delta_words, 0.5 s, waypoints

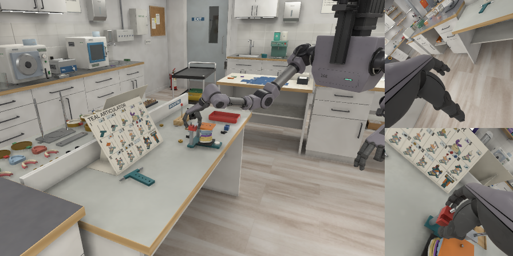R 2 517 1326, 1 100 2, -94 0 34, 53, tips 15 13 124, 24 81 125, 5 81 126, -12 41 61, -27 39 56. L 613 436 780, 0 100 0, 91 0 42, 96, tips 15 10 124, 26 -103 125, 5 -104 125, -11 -40 66, -27 -37 59. Base. Camera 650, 0 37 93, 100 0 0

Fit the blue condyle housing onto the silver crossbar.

R up 35 open 1t500500500i500500500m500500500r500498505l500499504 L right 0t500500500i500500500m500500500r500500500l500500500 B500500500
